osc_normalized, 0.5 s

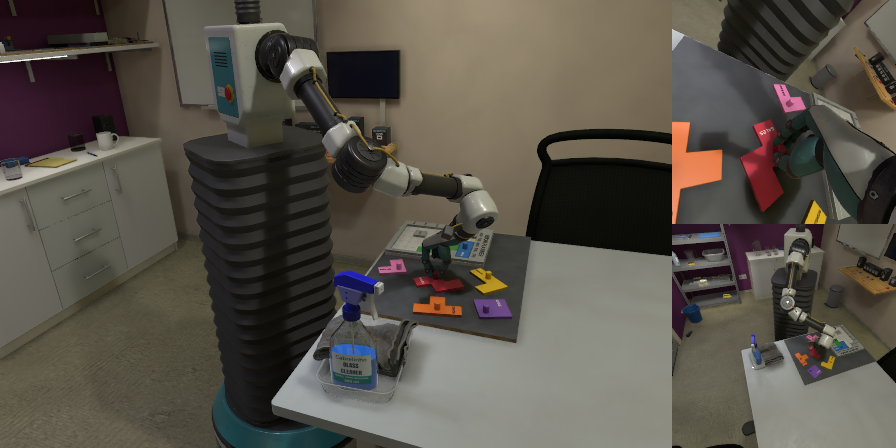R 229 -460 41, 0 0 -100, -17 98 1, 7, tips 15 33 124, 24 55 126, 7 56 125, -10 40 63, -21 39 57. Base. Camera -603 -1260 664, 51 77 -38, 82 -57 -5

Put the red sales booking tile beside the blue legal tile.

[0.320, 0.201, 0.273, -0.005, -0.006, -0.201, 1.00, -0.001, 0.015, -0.003, -0.005, -0.014, -0.005, 0.000, 0.000, 0.000, 0.001, -0.001, -0.024, 0.002, 0.007, -0.023, 0.000, 0.000, 0.000]
